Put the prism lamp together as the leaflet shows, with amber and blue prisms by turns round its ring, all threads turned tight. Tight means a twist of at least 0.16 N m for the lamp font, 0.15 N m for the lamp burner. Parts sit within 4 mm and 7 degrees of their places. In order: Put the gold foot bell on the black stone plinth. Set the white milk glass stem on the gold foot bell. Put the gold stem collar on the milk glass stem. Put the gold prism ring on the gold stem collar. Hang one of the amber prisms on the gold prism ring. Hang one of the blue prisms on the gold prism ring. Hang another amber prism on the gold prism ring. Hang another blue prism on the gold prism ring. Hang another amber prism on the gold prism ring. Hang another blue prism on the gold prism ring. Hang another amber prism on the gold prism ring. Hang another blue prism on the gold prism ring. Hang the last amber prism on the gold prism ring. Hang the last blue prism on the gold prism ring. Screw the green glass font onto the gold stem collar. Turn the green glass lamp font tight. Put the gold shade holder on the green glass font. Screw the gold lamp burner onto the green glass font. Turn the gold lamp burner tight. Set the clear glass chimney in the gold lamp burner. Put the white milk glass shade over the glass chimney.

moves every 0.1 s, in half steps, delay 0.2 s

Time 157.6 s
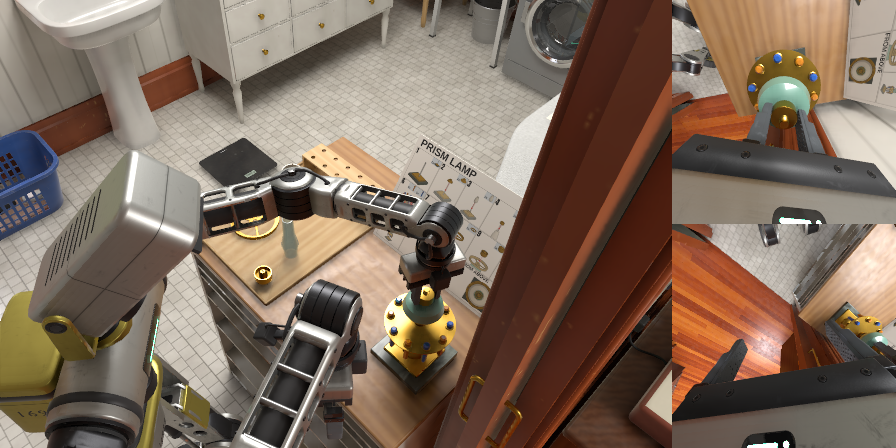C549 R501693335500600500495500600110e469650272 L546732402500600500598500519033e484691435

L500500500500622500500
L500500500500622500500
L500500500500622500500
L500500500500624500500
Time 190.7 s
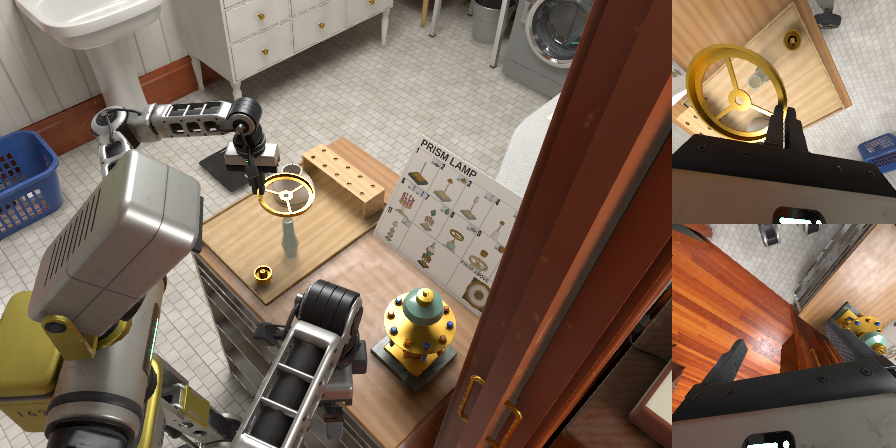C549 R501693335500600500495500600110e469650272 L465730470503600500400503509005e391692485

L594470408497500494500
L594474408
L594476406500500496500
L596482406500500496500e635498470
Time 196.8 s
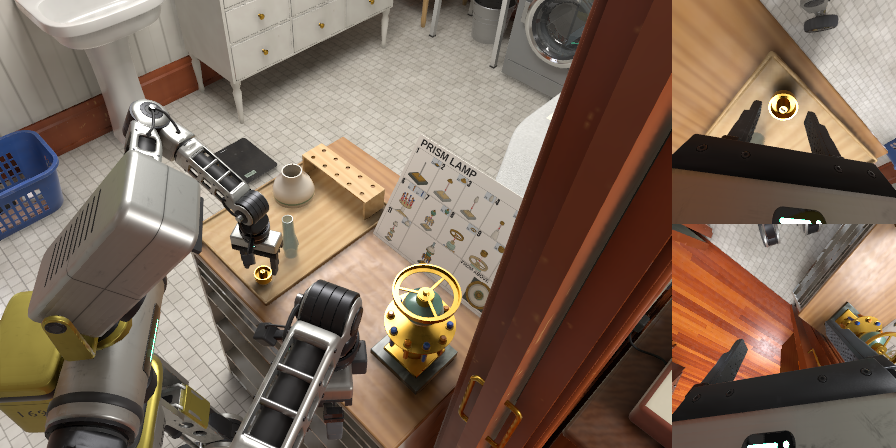C549 R501693335500600500495500600110e469650272 L457776453500600500404500530061e401691487

L500538502
L500540500
L500528500500502500500
L502512500500500500471
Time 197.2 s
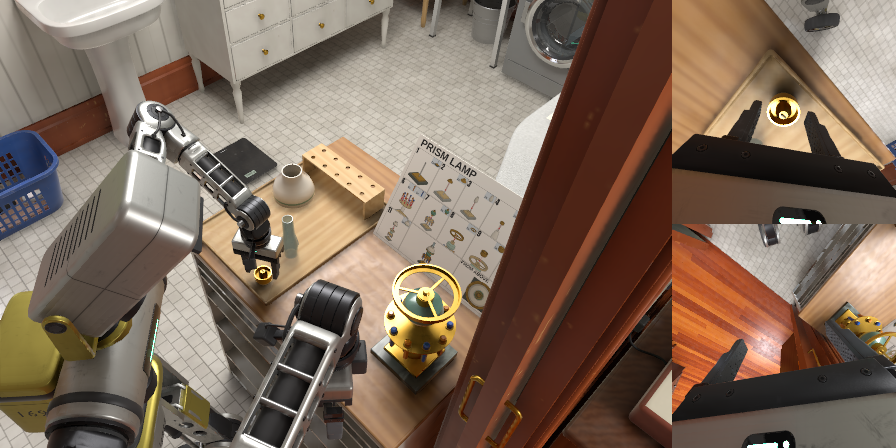C549 R501693335500600500495500600110e469650272 L457784453500600500405500530061e404693488

hold
L500500500
hold
L500498502
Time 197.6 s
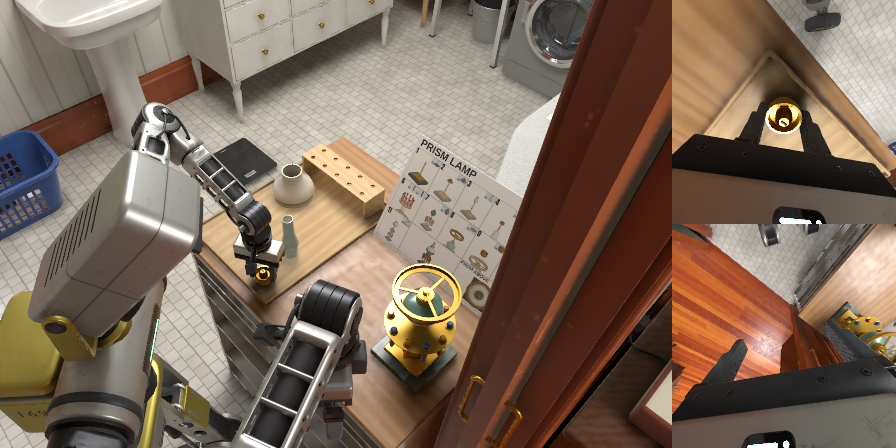C549 R501693335500600500495500600110e469650272 L457785453500600500405500530044e405693488

L502484500
L507466495500498500500
L528440483500488500500
L551422472500476500500
L570412462500468500500
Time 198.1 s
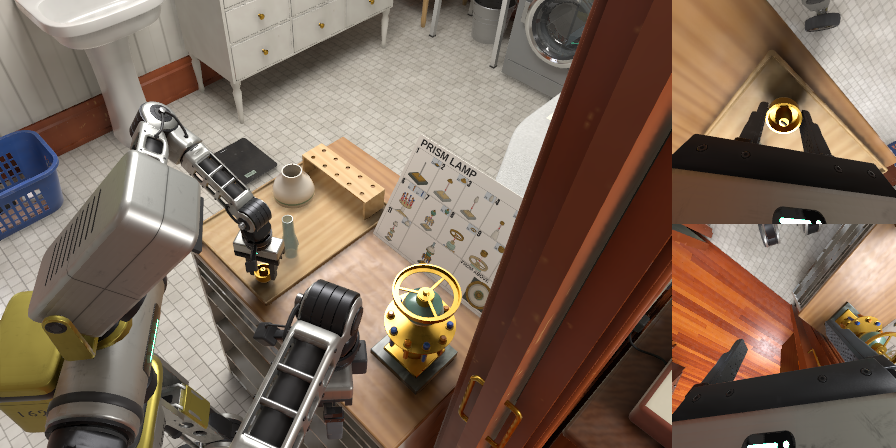C549 R501693335500600500495500600110e469650272 L460778452500600500403500526044e405693488

L577410457500464500500
L583412452500460500500e595522499
L587414451500460500500e607512489
L589416451500460500500e613500481
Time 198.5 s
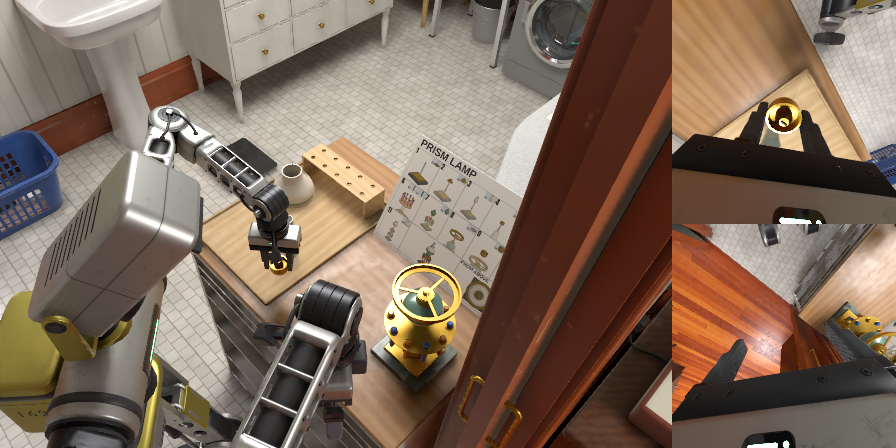C549 R501693335500600500495500600110e469650272 L473761444500600500400500504044e419697488

L589418449500458500500e610496473
L591420449500458500500
L593424449500458500500
L594428447500456500500
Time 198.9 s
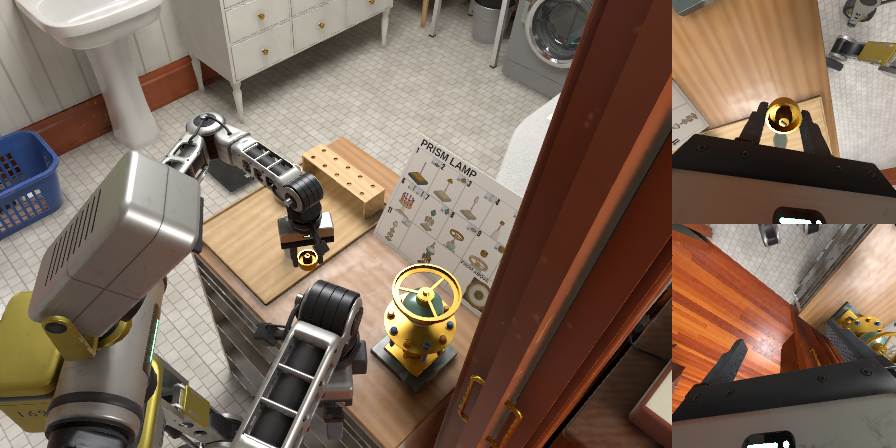C549 R501693335500600500495500600110e469650272 L492743434500600500403500474044e443697482

L596430444502454498500
L598434444502454498500e584450430
L600440444500454500500e573434423
L604446443500452498500e570440411
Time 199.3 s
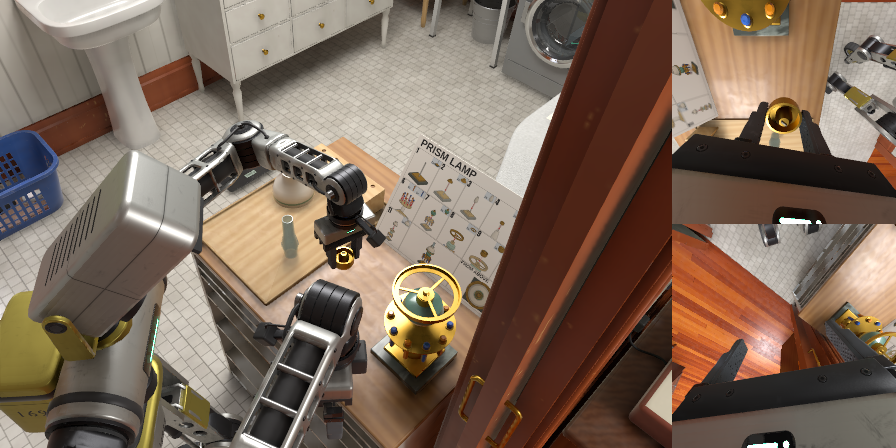C549 R501693335500600500495500600110e469650272 L514726420499600500419499441044e463690468

L606458441502450498500e570456395
L604480443502452498500e561472390
L597498448500456498500
L572512463500468496500
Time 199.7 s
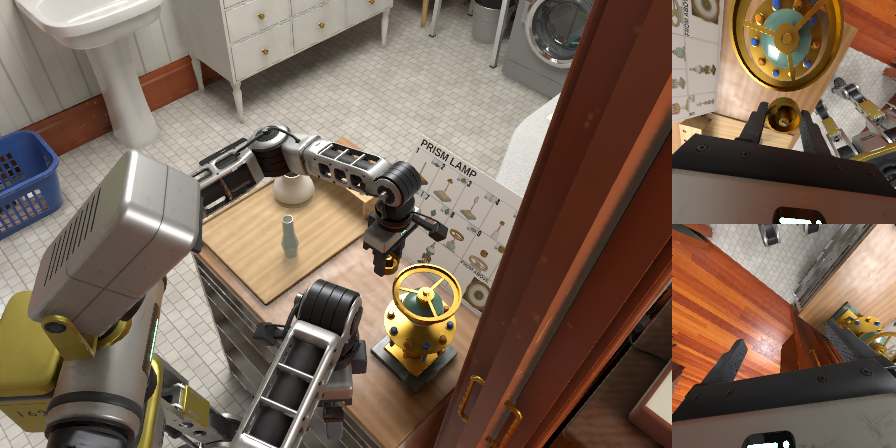C549 R501693335500600500495500600110e469650272 L533717409499600500442499419044e478680446

L544520479502480498500
L519516494502490498500
hold
hold
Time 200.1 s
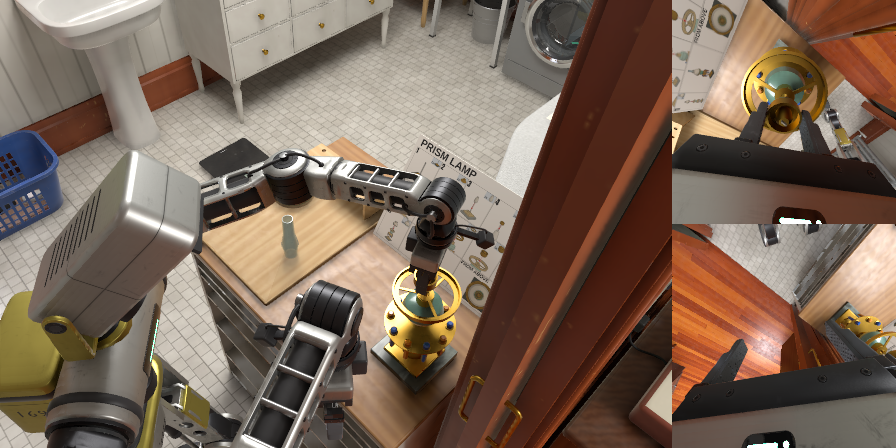C549 R501693335500600500495500600110e469650272 L546719402499600500460500408044e483680432

hold
hold
hold
hold
L502506500498500498500
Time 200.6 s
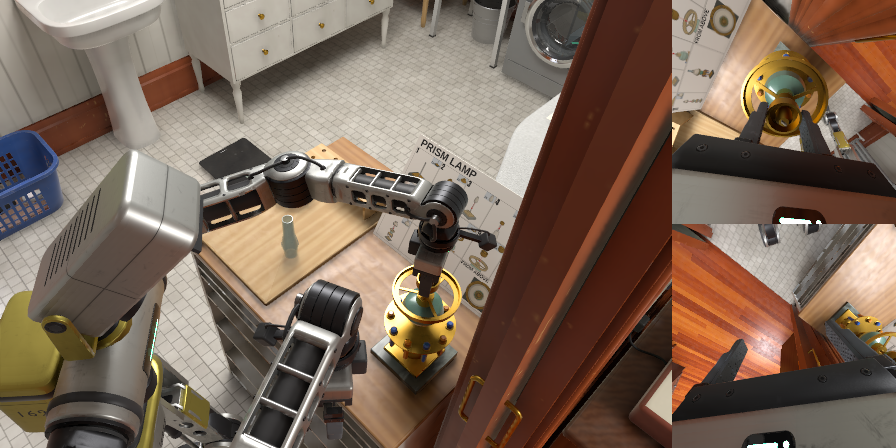C549 R501693335500600500495500600110e469650272 L547720402500600500460500408044e483680433

L504512498496500496500
L504518498
L500520498
L500512500
hold
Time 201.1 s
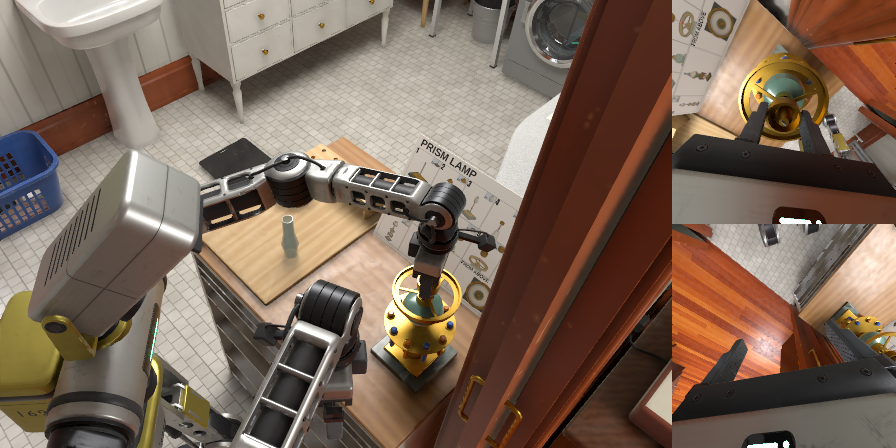C549 R501693335500600500495500600110e469650272 L547723402501600498460499408044e483682434

hold
L502502500500550500500
L500502500500598500500
L500502500500618500500
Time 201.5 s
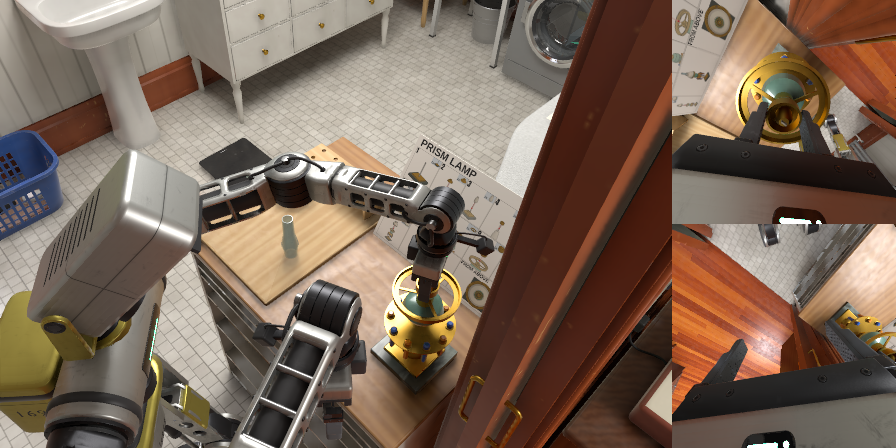C549 R501693335500600500495500600110e469650272 L547724402501600498457499410044e483682435

L500500500500620500500
L500500500500620500500
L498500500500620500500
L498500500500620500500
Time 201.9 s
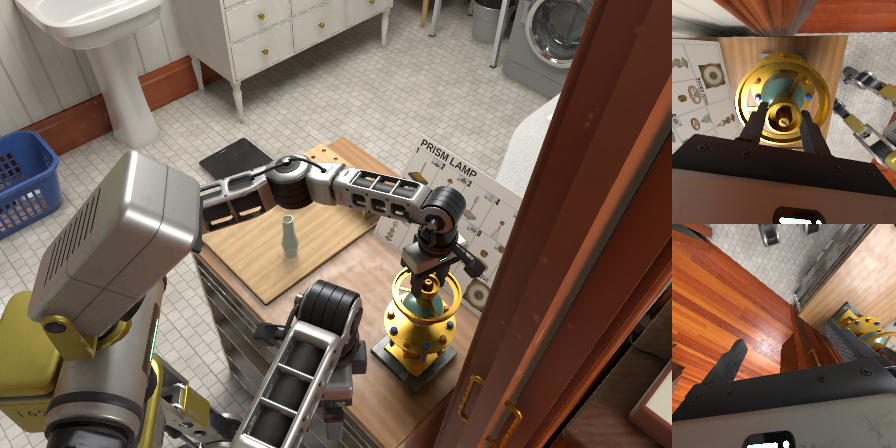C549 R501693335500600500495500600110e469650272 L546724401499600498401499484044e483683434

L498500500500620500500
L498500500500620500500
L498500502500620500500
L498500502500620500500
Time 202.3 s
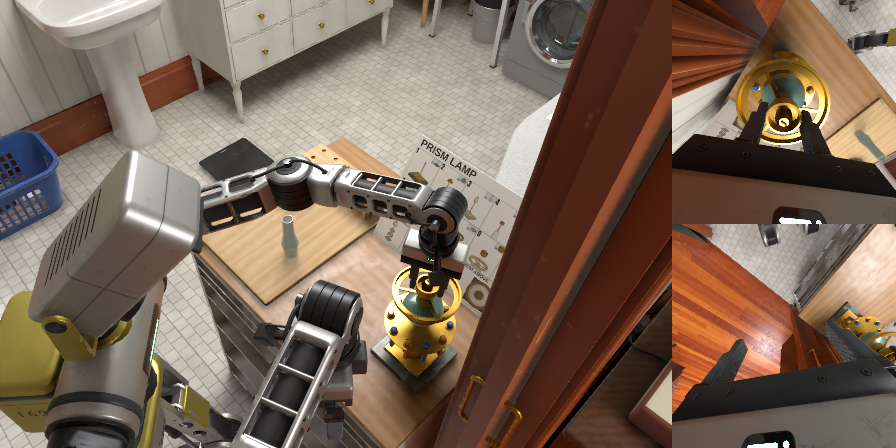C549 R501693335500600500495500600110e469650272 L546724401498600499418499557044e483683433

L498500502500620500500
L498500502500620500500
L498502502500612500510
L498500502500570500509
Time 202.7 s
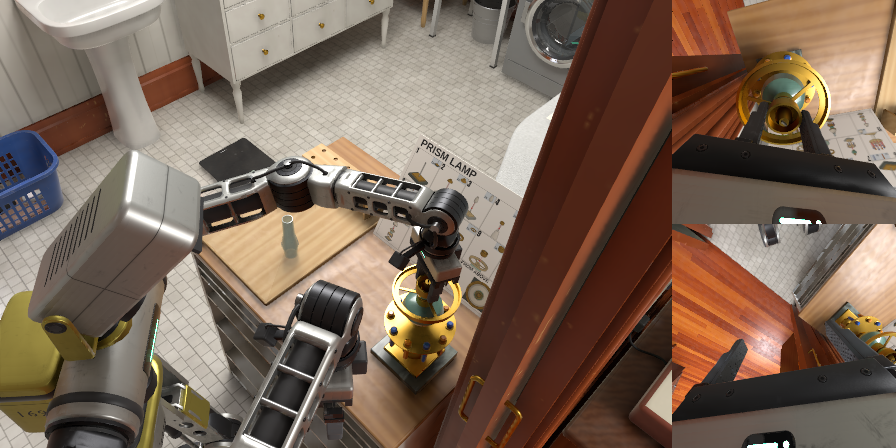C549 R501693335500600500495500600110e469650272 L546724402498600501502499600044e484683433

L498500502500526500500
L500500500
hold
hold
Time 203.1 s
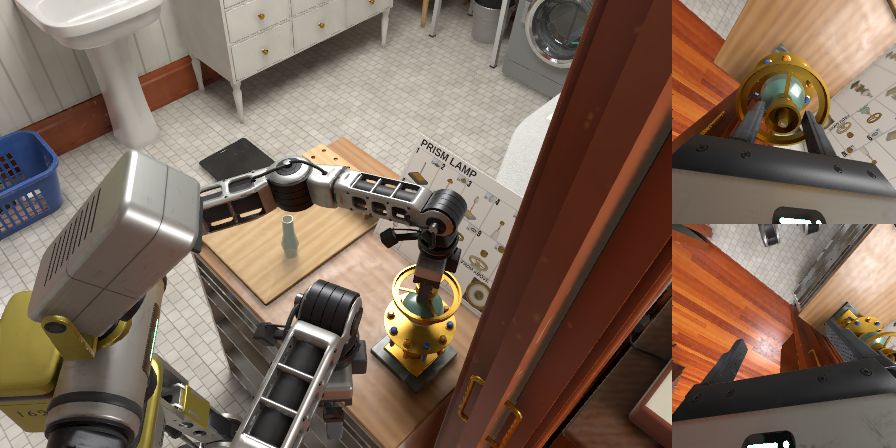C549 R501693335500600500495500600110e469650272 L546724402499600501533499594053e483683433

hold
L500500500500450500500
L500500498500400500500
L502500498500380500500
L502500498500378500500
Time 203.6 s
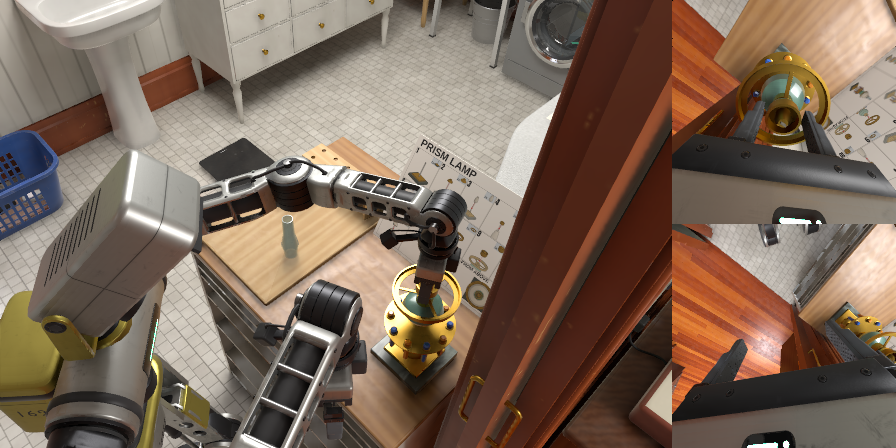C549 R501693335500600500495500600110e469650272 L546724402498600501509499600053e484683433

L500500500500376500500
L500500500500378500500
L502500500500378500500
L502500500500378500500
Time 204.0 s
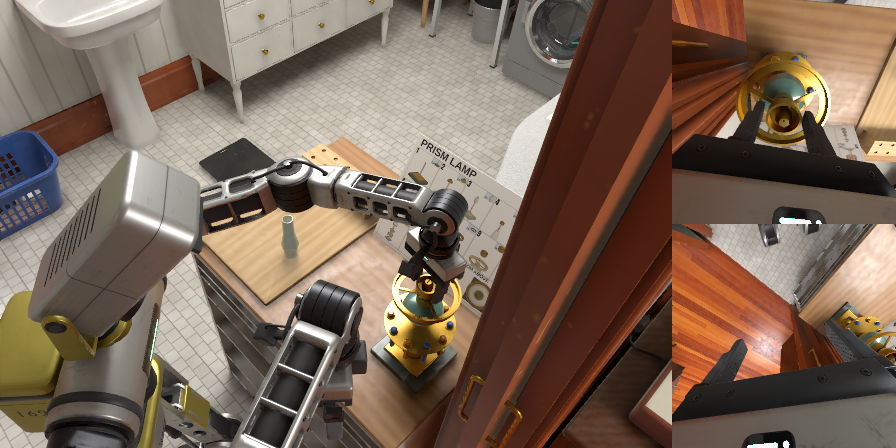C549 R501693335500600500495500600110e469650272 L546724402498600500428499570053e483683433

L502500500500376500500
L502500500500376500500
L502500500500378500500
L500500502500378500500
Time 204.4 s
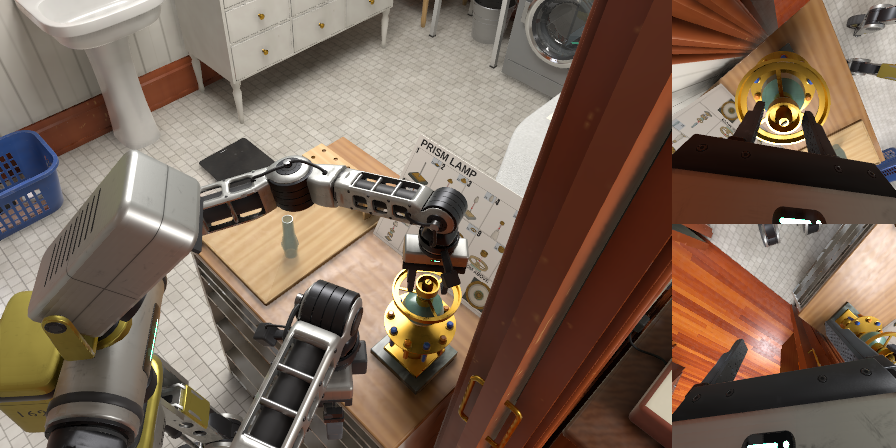C549 R501693335500600500495500600110e469650272 L547724401499600498403499476053e483683433

L500500502500378500500
L500500502500378500500
L500500502500378500500
L500500502500376500500
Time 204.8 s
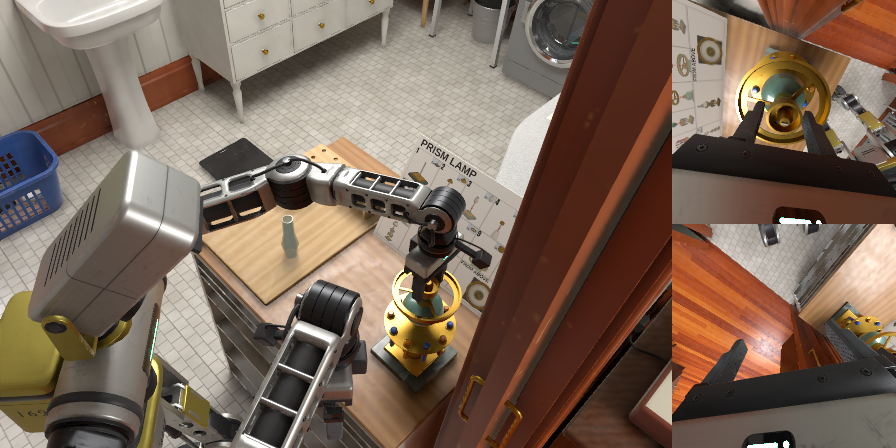C549 R501693335500600500495500600110e469650272 L547724402501600498448499415053e483683435

L500500500500376500500
L500500500500378500500
L500500502500378500500
L498500502500378500500
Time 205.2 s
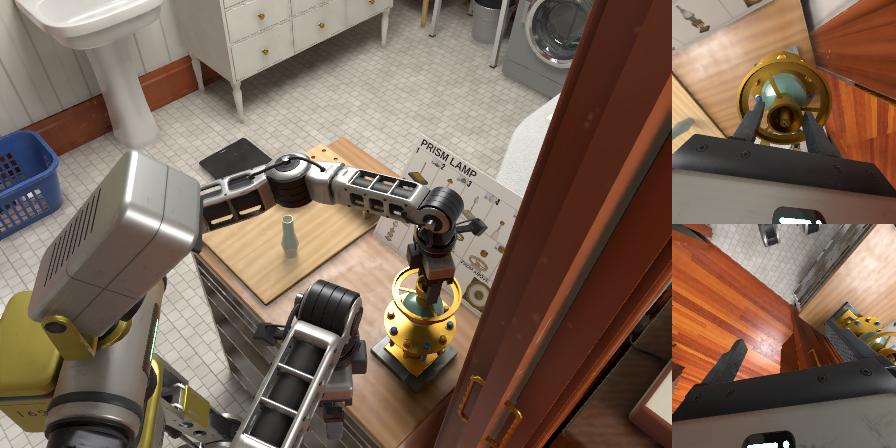C549 R501693335500600500495500600110e469650272 L547724402502600499544498410053e483683435

L498500500500378500500
L498500500500378502500e501490492
L498500500500376502500
L500498500500376500500
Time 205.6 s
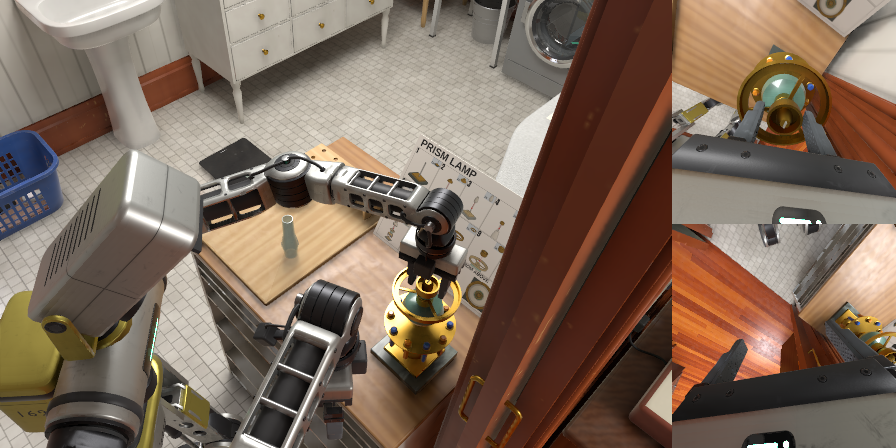C549 R501693335500600500495500600110e469650272 L546724402501600501598499478053e483682435

L498500498500378500500
L498500498500386500479
L500500500500428500500
L500500500500472500500
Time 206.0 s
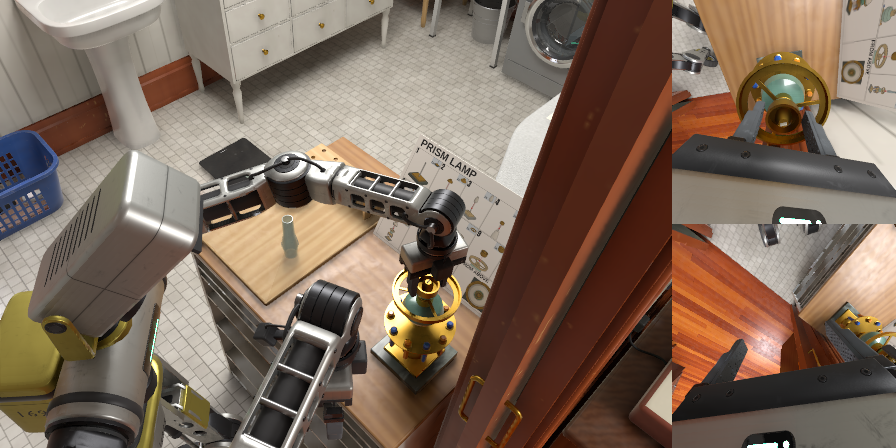C549 R501693335500600500495500600110e469650272 L546724402500600502579499561044e483681434

hold
hold
hold
L500500500500550500500
